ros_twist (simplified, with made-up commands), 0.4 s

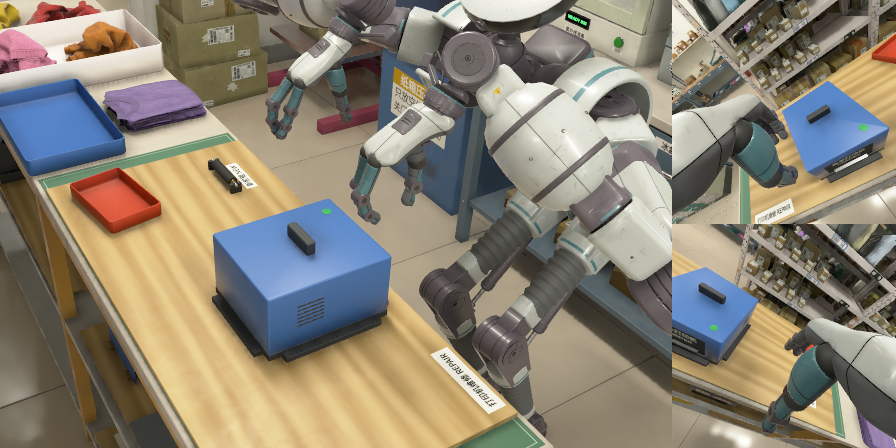R 564 -93 1072, 0 0 -100, 100 -8 0, 119, tips 21 -14 152, 30 130 154, 6 130 155. L 631 244 1104, -1 0 -100, -100 2 1, 53, tips 22 -21 153, 30 -94 155, 6 -94 154. Base. Camera 1303 1100 1815, -46 -68 -57, -84 54 3

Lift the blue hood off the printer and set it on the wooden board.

right_twist: {linear: {x: 0.000, y: 0.000, z: 0.000}, angular: {x: 0.00, y: 0.00, z: 0.00}}
right_gripper: {position: 0.119}
right_thumb: {thumb_x: 0.000, thumb_y: 0.000, thumb_z: 0.000}
right_index: {index_x: 0.000, index_y: 0.000, index_z: 0.000}
right_middle: {middle_x: 0.000, middle_y: 0.000, middle_z: 0.000}
left_twist: {linear: {x: 0.146, y: -0.163, z: -0.050}, angular: {x: -0.01, y: 0.00, z: 0.03}}
left_gripper: {position: 0.041}
left_thumb: {thumb_x: 0.000, thumb_y: -0.008, thumb_z: 0.000}
left_index: {index_x: 0.000, index_y: 0.004, index_z: 0.000}
left_middle: {middle_x: 0.000, middle_y: 0.008, middle_z: 0.000}
cmd_vel: {linear: {x: 0.000, y: 0.000}, angular: {z: 0.000}}
